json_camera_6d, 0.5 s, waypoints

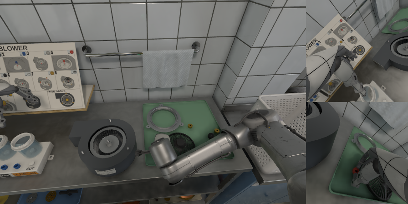R 28 238 700, 0 73 68, 13 -68 72, 8, tips 17 34 122, 18 69 123, 7 47 74, -11 44 67. L -480 36 520, 0 72 69, -26 67 -70, 104, tips 9 10 133, 25 -112 135, 6 -113 135, -11 -113 131. Base. Camera 662, 0 -73 -69
{"right": {"position": [0.028, 0.238, 0.700], "rotation": [-0.992, -0.090, 0.092, 0.129, -0.677, 0.724], "gripper": 0.008, "thumb": [0.017, 0.034, 0.122], "index": [0.018, 0.069, 0.123], "middle": [0.007, 0.047, 0.074], "ring": [-0.011, 0.044, 0.067]}, "left": {"position": [-0.480, 0.036, 0.520], "rotation": [0.967, 0.178, -0.183, -0.256, 0.668, -0.699], "gripper": 0.104, "thumb": [0.009, 0.010, 0.133], "index": [0.025, -0.112, 0.135], "middle": [0.006, -0.113, 0.135], "ring": [-0.011, -0.113, 0.131]}, "base": [0.000, 0.000, 0.000]}

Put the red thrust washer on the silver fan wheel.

{"right": {"position": [0.028, 0.226, 0.689], "rotation": [-0.997, -0.054, 0.055, 0.077, -0.680, 0.729], "gripper": 0.000, "thumb": [0.017, 0.038, 0.121], "index": [0.019, 0.065, 0.122], "middle": [0.007, 0.048, 0.070], "ring": [-0.011, 0.045, 0.062]}, "left": {"position": [-0.480, 0.036, 0.520], "rotation": [0.967, 0.178, -0.183, -0.255, 0.667, -0.699], "gripper": 0.104, "thumb": [0.009, 0.010, 0.133], "index": [0.025, -0.112, 0.135], "middle": [0.006, -0.113, 0.135], "ring": [-0.011, -0.113, 0.131]}, "base": [0.000, 0.000, 0.000]}
